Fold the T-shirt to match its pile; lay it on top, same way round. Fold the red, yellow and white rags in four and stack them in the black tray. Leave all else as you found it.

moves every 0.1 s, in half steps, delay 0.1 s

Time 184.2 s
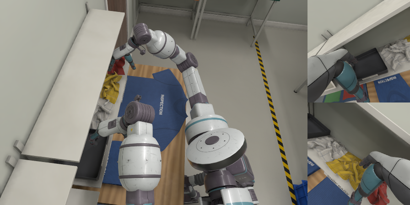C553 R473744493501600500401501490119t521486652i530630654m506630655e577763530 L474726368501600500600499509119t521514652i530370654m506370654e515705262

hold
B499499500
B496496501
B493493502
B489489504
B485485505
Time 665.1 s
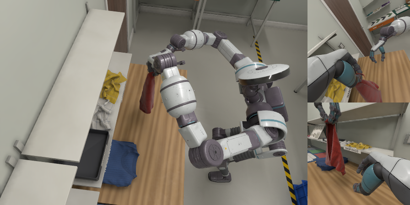C553 R531788529488581442406472480040t521528654i530588654m506590654e652789626 L520735477496600507541508409000t522448651i530429653m506432652e576727355

R498482471486514491500t500501499i500499500m500499500
R497484469486512491500t500501500m500500501
R497484469483514492500t500498500i500501500m500499500
R497484469483516492500i500499500m500499500
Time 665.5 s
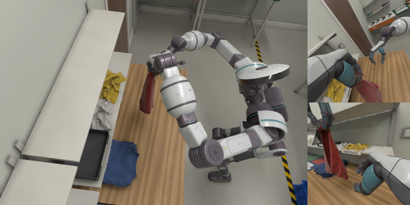C553 R530784522488575435403478493037t521530653i530586654m506589655e649790625 L520735477496600507541508409000t522448651i530429653m506432652e576727355

R499484469483516492500t500504499i500496499m500498499
R499484467481516494500t500500501i500499500m500497500
R499486467479518495500t500502500i500499500m500499500e493502496
R500488465479520495500t500498501i500501501
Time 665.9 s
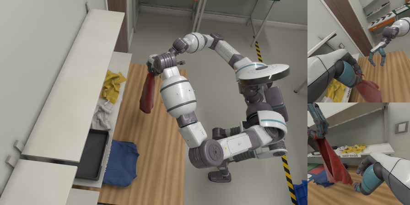C553 R530781515483566427402484508033t521531653i530584654m506586654e646791624 L520735477496600507541508409000t522448651i530429653m506432652e576727355

R500486465479520495500t500499500i500501500
R500490465477520495500t500503500i500499500m500499500
R498490463476522497500t500501500
R499492461476522497500i500501500m500501500
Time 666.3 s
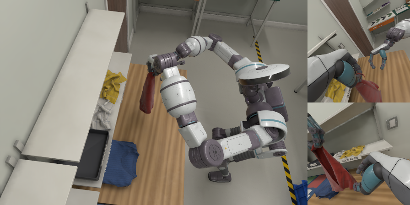C553 R529777507473554420404491526032t522533653i530584654m506586654e643795622 L520735477496600507541508409000t522448651i530429653m506432652e576727355

R499492461476522497500t500504499i500498500m500499500
R500492465478522499500t500501500i500499500
R499494469482520500500t499500500i500501500m500500501e470530479
R499496475486514499500t500504499i500497499m500499499e473522482
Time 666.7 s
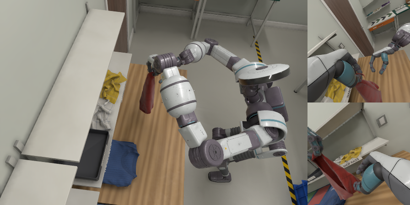C553 R529776500462542418409497540029t522534653i530583654m506585654e638801618 L520735477496600507541508409000t522448651i530429653m506432652e576727355

R500496484490510500500t500499500i500499500m500499500
Rt501500500i500500501
R500500498498502500500t500503500i500499500m500498500
R500500500t501510498i500494498m500496499
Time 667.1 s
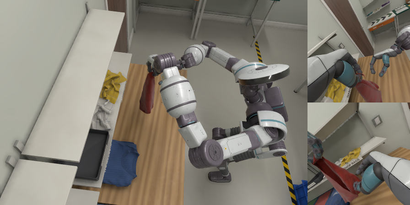C553 R528775497457537418411500546029t522535653i530583655m506585654e634805615 L520735477496600507541508409000t522448651i530429653m506432652e576728355

Rt499498501i500499500m500499500
Ri500502501m500500501
R500498498500502500500t499493501 L500500500500498500500
R501496496500504500500t500497500i500502500 L500500500502496500500
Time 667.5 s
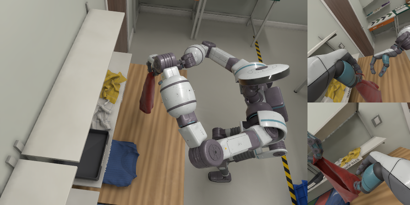C553 R528775497457537418412500547028t521534653i530582655m506583655e633805615 L520735477496600507542508409000t522448651i530429653m506432652e576727355

R503494495500506500500 L500500500502492500500
R504492491500508502500t500499500i500501500m500501500 L500500500500488500500
R505490489500510502500t500499500i500501500 L500498500500486500500
R504490491500510500500t500498500i500501500 L500500500500486500500
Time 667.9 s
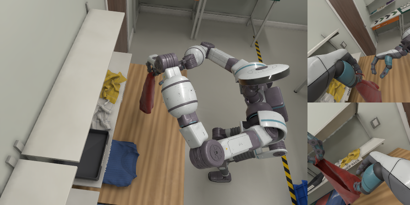C553 R529773495452537421414500552030t521533653i530583655m506584655e630806613 L520735477496600508549509413000t522448651i530429653m506432652e577726354

R503488488500510500500i500501500 L500500500500484500500
R503488488498512500500t500498500i500501500m500501499 L500500500500484502500
R505488489498512502500i500501500 L500498500500484502500
R505488487500512502500i500502500m500502500 L502500500500484500500
